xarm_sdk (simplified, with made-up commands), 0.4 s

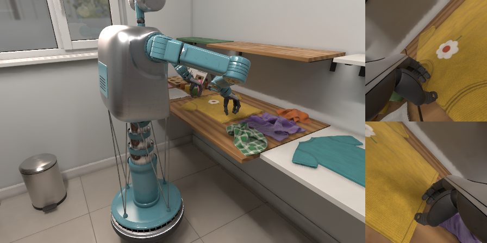R 492 -186 827, 0 0 -100, 100 0 0, 36, tips 15 22 124, 21 72 125, 4 72 125. L 497 191 827, 0 0 -100, -100 0 0, 35, tips 15 -22 124, 21 -72 125, 4 -72 125. Base. Camera -348 -1116 1328, 45 79 -41, 87 -50 -2
right.set_servo_cartesian([491.9, -186.0, 827.2, 180.0, 0.0, 90.1])
right.set_gripper_position(316)
right.move_thumb(15.0, 21.6, 124.2)
right.move_index(21.1, 72.3, 125.3)
right.move_middle(4.2, 72.2, 125.4)
left.set_servo_cartesian([496.7, 191.4, 827.5, 179.9, 0.0, -90.0])
left.set_gripper_position(314)
left.move_thumb(14.7, -21.7, 123.9)
left.move_index(21.1, -71.8, 125.0)
left.move_middle(4.2, -72.5, 125.3)
base.move(0.0, 0.0, 0.0)

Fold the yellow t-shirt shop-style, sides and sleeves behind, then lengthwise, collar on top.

right.set_servo_cartesian([492.0, -185.8, 824.6, 179.9, 0.0, 90.1])
right.set_gripper_position(317)
right.move_thumb(14.9, 21.3, 124.2)
right.move_index(21.0, 72.5, 125.7)
right.move_middle(4.2, 72.1, 125.5)
left.set_servo_cartesian([496.7, 191.4, 824.5, 180.0, 0.0, -90.0])
left.set_gripper_position(315)
left.move_thumb(15.1, -21.6, 123.8)
left.move_index(21.0, -72.0, 125.0)
left.move_middle(4.2, -71.8, 125.6)
